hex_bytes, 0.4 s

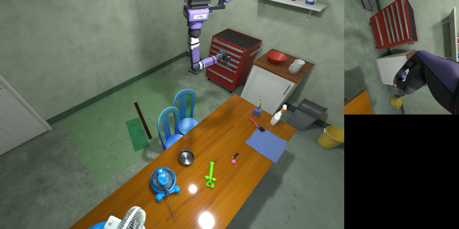R 653 1094 1711, 47 87 -19, 37 0 93, 3, tips 10 29 121, 17 60 122, 7 33 70, -8 29 64, -17 31 57. Base. Camera 2238, 0 76 65, 100 0 0

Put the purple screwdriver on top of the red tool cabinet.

800800800800800800FFF80080080080080080080080080080080080080080080088A84F829
